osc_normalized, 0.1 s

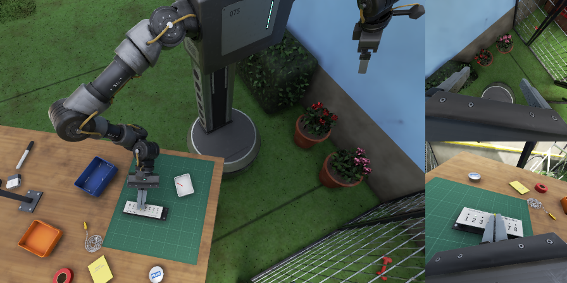R 370 -598 54, 69 -54 -48, -38 -84 39, 2. L 403 268 384, 14 39 -91, 59 -77 -24, 110. Base. Camera 651 -423 883, -41 21 -89, 50 87 -3

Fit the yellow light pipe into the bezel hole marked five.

[0.000, 0.000, 0.000, 0.000, 0.000, 0.000, 1.00, 0.000, 0.000, 0.000, 0.000, 0.000, 0.000, -1.00, 0.000, 0.000, 0.000]
